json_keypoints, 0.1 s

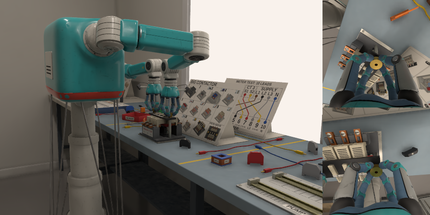R 390 -48 129, 0 0 -100, -73 -68 0, 21, tips 0 -17 123, 17 0 122, 0 17 123, -17 0 123. L 382 105 129, 1 0 -100, 15 99 0, 21, tips 0 17 123, 17 0 122, 0 -17 123, -17 0 123. Base. Camera -297 -1329 381, 44 88 -15, 89 -45 0
{"right": {"points": [390.6, -47.1, 248.7, 405.5, -33.5, 128.6, 375.2, -61.5, 128.8], "thumb": [0.0, -17.4, 122.6], "index": [17.4, 0.0, 122.4], "middle": [0.0, 17.3, 122.5], "ring": [-17.4, 0.0, 122.5]}, "left": {"points": [380.9, 104.4, 249.2, 385.3, 124.7, 129.3, 379.2, 84.4, 129.2], "thumb": [0.0, 16.8, 123.2], "index": [17.1, 0.0, 122.4], "middle": [0.0, -17.5, 122.6], "ring": [-17.3, 0.0, 122.8]}, "base": [0.0, 0.0, 0.000]}

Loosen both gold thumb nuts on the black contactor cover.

{"right": {"points": [390.7, -47.0, 249.4, 399.9, -38.1, 129.4, 380.8, -56.3, 129.5], "thumb": [0.0, -6.6, 117.0], "index": [2.5, 0.0, 114.7], "middle": [0.0, 2.1, 114.9], "ring": [-2.8, 0.0, 114.9]}, "left": {"points": [381.2, 104.7, 248.9, 384.1, 117.8, 129.0, 380.5, 92.2, 128.9], "thumb": [0.0, 5.5, 117.7], "index": [2.2, 0.0, 115.0], "middle": [0.0, -2.0, 115.1], "ring": [-0.9, 0.0, 114.3]}}
